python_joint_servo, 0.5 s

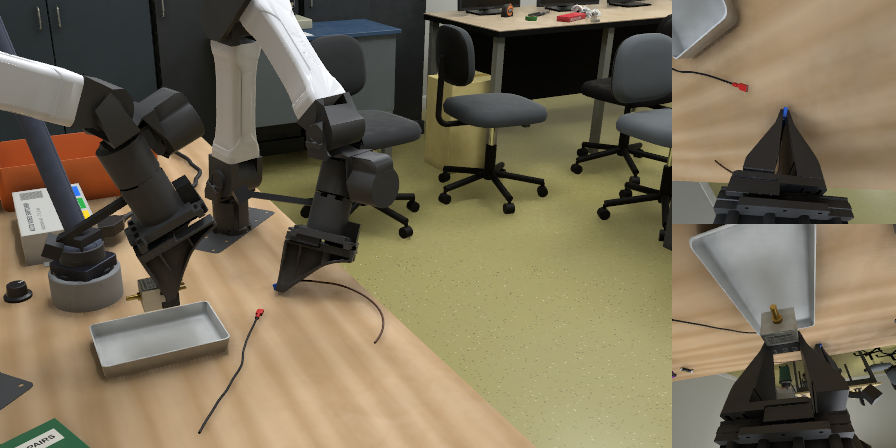R joints 64 -11 124 44 96 16, 185 -55 882, 27 30 -92, -74 68 1, 34. L joints 21 5 130 39 66 37, 254 126 814, -7 -41 -91, -27 88 -38, 5. Camera 743 -755 1332, -38 84 -39, 91 41 0
right.servo_j([1.125, -0.192, 2.164, 0.769, 1.681, 0.277])
right.gripper.move(0.034)
left.servo_j([0.363, 0.095, 2.272, 0.689, 1.145, 0.640])
left.gripper.move(0.005)

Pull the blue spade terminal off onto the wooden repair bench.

right.servo_j([1.128, -0.159, 2.294, 0.603, 1.682, 0.277])
right.gripper.move(0.024)
left.servo_j([0.367, 0.063, 2.230, 0.783, 1.137, 0.648])
left.gripper.move(0.022)
